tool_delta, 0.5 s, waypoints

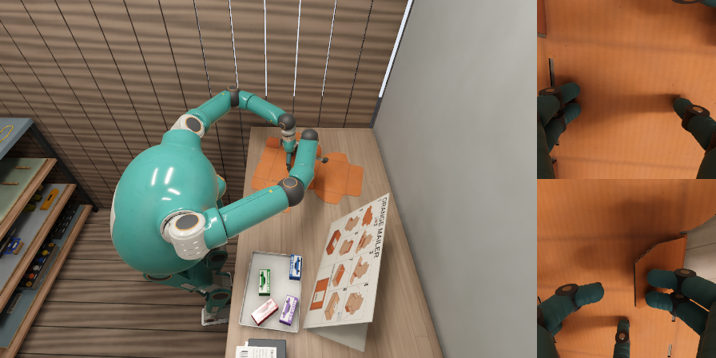R 167 989 904, 7 99 14, -27 15 -95, 38, tips 0 -29 130, 12 26 131, -12 25 132. L 103 1010 995, 14 99 -1, -24 2 -97, 96, tips 0 57 145, 12 -55 146, -12 -56 146. Base. Camera 1030, -1 75 66, 100 1 0

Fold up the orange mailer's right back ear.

R501495512500500500503t500500500i500501500m500505500 L497501512498500501485t500497501i500500500m500510502 B500500500
